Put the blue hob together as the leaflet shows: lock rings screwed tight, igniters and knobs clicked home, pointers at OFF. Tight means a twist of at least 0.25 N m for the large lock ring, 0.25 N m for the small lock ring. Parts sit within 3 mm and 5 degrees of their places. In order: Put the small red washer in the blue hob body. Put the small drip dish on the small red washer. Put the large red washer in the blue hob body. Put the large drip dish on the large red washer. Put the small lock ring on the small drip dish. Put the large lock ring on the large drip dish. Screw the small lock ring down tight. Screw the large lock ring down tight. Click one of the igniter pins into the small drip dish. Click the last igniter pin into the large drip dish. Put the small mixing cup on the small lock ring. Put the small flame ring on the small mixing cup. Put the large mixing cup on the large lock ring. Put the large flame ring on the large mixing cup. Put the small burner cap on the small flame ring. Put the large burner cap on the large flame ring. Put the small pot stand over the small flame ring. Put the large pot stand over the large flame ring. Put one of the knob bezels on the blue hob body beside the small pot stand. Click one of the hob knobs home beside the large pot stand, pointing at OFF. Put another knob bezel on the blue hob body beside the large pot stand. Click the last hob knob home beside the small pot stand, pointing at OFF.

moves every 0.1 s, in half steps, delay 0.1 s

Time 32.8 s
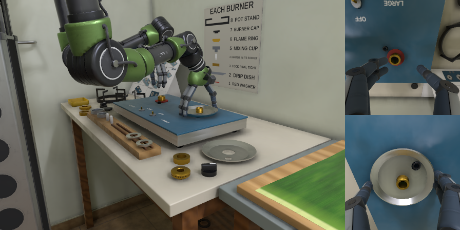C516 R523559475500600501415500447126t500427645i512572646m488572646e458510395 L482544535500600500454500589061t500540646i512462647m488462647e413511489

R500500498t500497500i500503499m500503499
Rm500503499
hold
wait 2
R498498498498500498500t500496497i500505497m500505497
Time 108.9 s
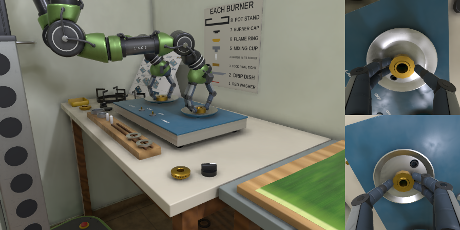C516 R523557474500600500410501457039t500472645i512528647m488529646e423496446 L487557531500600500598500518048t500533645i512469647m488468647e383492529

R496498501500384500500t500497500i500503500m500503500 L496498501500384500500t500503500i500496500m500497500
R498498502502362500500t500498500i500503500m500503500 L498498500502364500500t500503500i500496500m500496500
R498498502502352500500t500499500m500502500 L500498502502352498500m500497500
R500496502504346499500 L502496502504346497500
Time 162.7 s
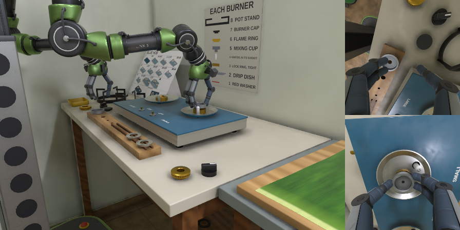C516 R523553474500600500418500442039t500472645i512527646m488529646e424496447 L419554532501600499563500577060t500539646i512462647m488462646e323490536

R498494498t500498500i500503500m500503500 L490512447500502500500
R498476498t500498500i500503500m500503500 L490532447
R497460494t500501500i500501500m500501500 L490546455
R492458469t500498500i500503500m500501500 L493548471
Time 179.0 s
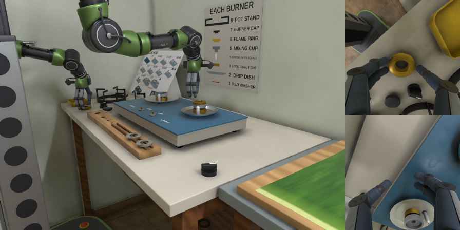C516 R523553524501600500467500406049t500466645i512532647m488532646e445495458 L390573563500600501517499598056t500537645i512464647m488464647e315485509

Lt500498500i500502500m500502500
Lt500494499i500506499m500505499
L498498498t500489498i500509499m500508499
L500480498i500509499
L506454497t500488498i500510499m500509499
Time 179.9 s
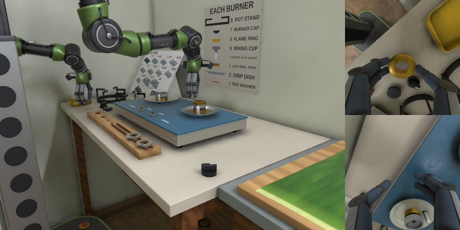C516 R523553524501600500467500406049t500466645i512532647m488532646e445495458 L393564562500600501517499598052t500535645i512465647m488466647e314485511

L629406452498526500500
L644426445498534500500
L652444442498544500500
L654458439500550500500
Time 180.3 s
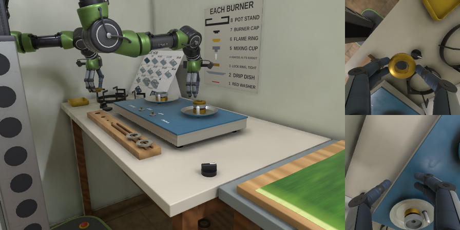C516 R523553524501600500467500406049t500466645i512532647m488532646e445495459 L411549556500600501528499596052t500535645i512466647m488466647e321490523

L654470439500556498500
L652478442500558498500
L652484444498560498500
L652490444498560498500
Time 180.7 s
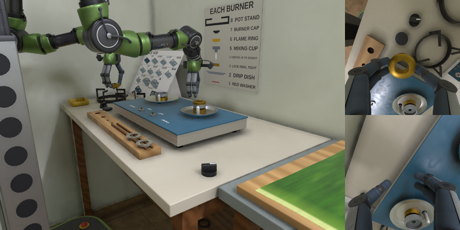C516 R523553524501600500467500406049t500466645i512532647m488532646e445495458 L438544546499600501557500582052t500535645i512466647m488466647e344496529

L654494443500558498500
L656496443500554498500
L658496443500548498500
L658496441500540498500
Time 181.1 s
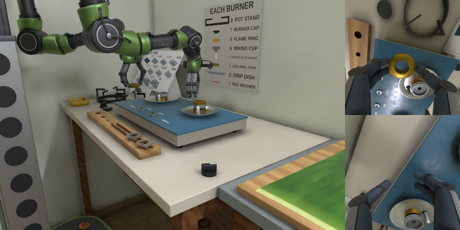C516 R523553524501600500467500406049t500466645i512532647m488532646e445495458 L459543538499600501577500563052t500535645i512466647m488466647e359496529

L645504447500530498500
L624512455500520498500
L586522468
L551526480
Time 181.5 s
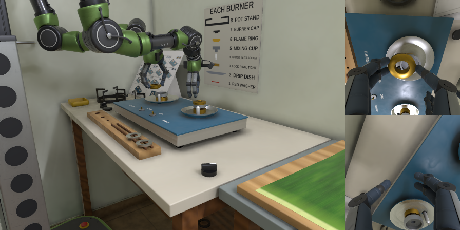C516 R523553524501600500467500406049t500466645i512532647m488532646e445495458 L482544530499600501588500548052t500535645i512466647m488466647e381493527

L521520490
hold
L500502498
hold
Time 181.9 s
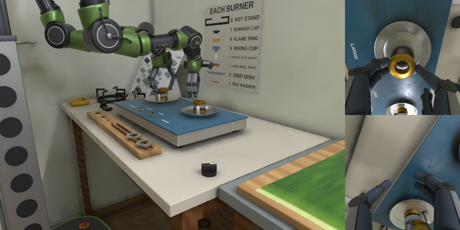C516 R523553524501600500467500406049t500466645i512532647m488532646e445495458 L489548527500600501589500546052t500535645i512466647m488466647e387491526

hold
L498498500
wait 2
L496498503
L495498505
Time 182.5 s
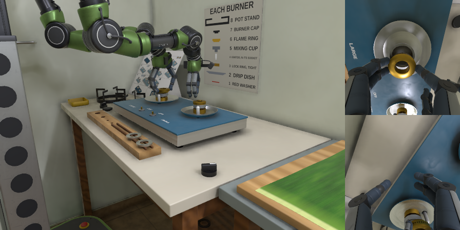C516 R523553524501600500467500406049t500466645i512532647m488532646e445495458 L489548527500600500589500546052t500535645i512466647m488466647e387491526

L492496510
L492496512
L490496512
L490498512
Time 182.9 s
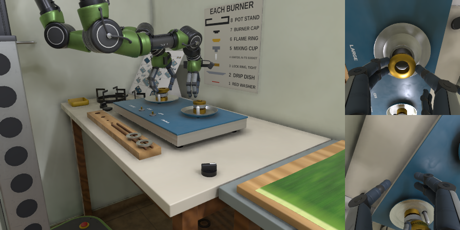C516 R523553524501600500467500406049t500466645i512532647m488532646e445495458 L488548529500600500589500546052t500535645i512466647m488466647e386491527

L490498512
L490498512
L492500512
L493504507
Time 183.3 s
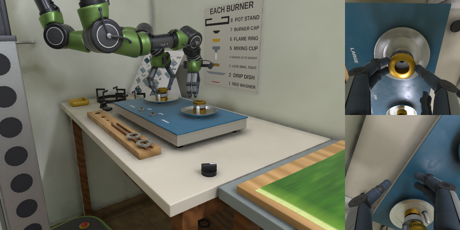C516 R523553524501600500467500406049t500466645i512532647m488532646e445495458 L487548531500600500589500546052t500535645i512466647m488466647e385492527

L494506503
L496508501
L498510500
L498510500
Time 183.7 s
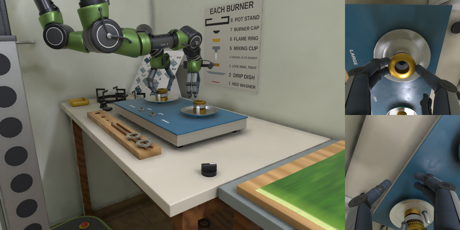C516 R523553524501600500467500406049t500466645i512532647m488532646e445495458 L487549531500600500589500546052t500535645i512466647m488466647e384492527

L498508500
hold
hold
hold
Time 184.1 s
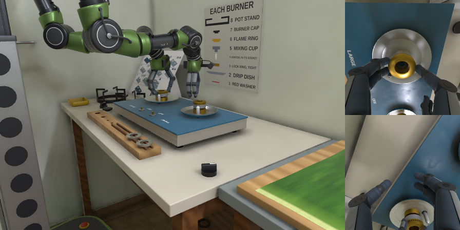C516 R523553524501600500467500406049t500466645i512532647m488532646e445495458 L487551531500600500589500546052t500535645i512466647m488466647e385492527

Lt500492499i500507499m500507499
Lt500497500i500502500m500502500
Lt500501500i500499500m500499500
L498494498t500502500i500498500m500498500
L496478499t500503500i500497500m500497500
R496496503t500504500i500496500m500496500 L494462501t500503500i500497500m500497500
R494492513500496500500i500495500 L475458507
R492488532500494500500t500505500i500495500m500496500 L452464515
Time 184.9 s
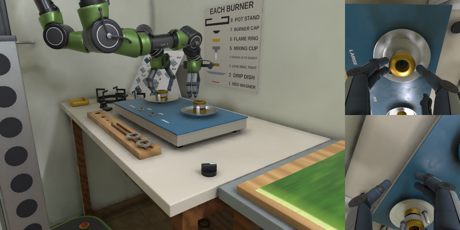C516 R523553524501600500467500406047t500467645i512532647m488531646e445495458 L487548531500600500589500546059t500538645i512462647m488463647e384492527

R487488561500494500500t500502500i500498500m500499500 L416478528498498500500
R480492589t500506499i500496499m500496499 L385490537498496500500
R475496618500504500500t500501500i500499500m500499500 L360498548498492500500
R470500638500512500500t500505499i500496499m500496500 L345502551500490500500
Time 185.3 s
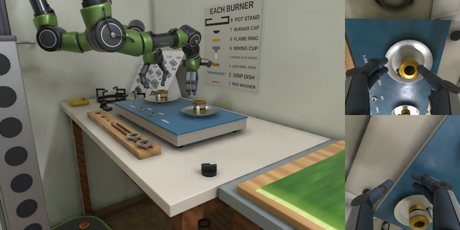C516 R522552531500600500470500405038t500472645i512527646m488528646e448494462 L477544534500600500588500547061t500539645i512461647m488462647e375494528

R468508648500520500500t500499501i500501501m500500501 L337508554500488502500
R467516652500522500500 L335514553500488502500
R468532646502518500500 L337526552500486502500
R470548634502512498500 L341538552500488502500
